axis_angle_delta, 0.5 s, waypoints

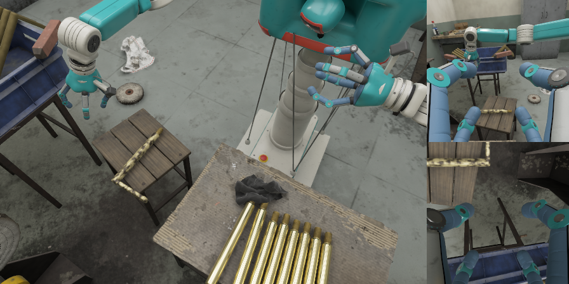R 636 -492 872, 21 -18 -96, 65 -70 28, 71, tips 0 -42 123, 43 0 123, 0 43 123, -43 0 123. L 449 58 1086, 0 -100 -4, -76 -2 64, 66, tips 0 40 123, 39 0 123, 0 -39 123, -39 0 123. Camera 936 76 1489, -49 -26 -83, -48 88 0

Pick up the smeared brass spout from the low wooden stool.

right position: -0.1 0.0 -12.2; rotation: -0.66 0.73 -0.18 0.1; gripper: 7.1; thumb: 0.0 0.0 0.0; index: 0.1 0.0 0.0; middle: 0.0 0.1 0.0; ring: -0.1 0.0 0.0
left position: 0.1 0.0 -12.2; rotation: -0.33 -0.89 0.30 0.1; gripper: 6.6; thumb: 0.0 -0.1 0.0; index: 0.0 0.0 0.0; middle: 0.0 0.0 0.0; ring: 0.0 0.0 0.0
